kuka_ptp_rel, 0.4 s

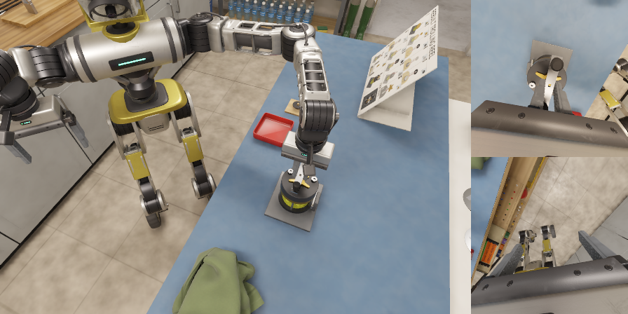R joints 137 53 -108 115 -56 97 -120, 344 -211 309, 0 0 -100, 0 -100 0, 110. L joints 100 48 -97 74 96 -92 -19, 529 325 170, 0 0 -100, -71 -71 0, 18. Torso joints 378. Base. Camera 862 25 793, -57 21 -79, 36 93 -2

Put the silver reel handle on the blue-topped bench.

L: PTP_REL {A1 0.50, A2 -3.69, A3 2.36, A4 8.63, A5 0.81, A6 -1.37, A7 12.51}
L: GRIP(11.8)
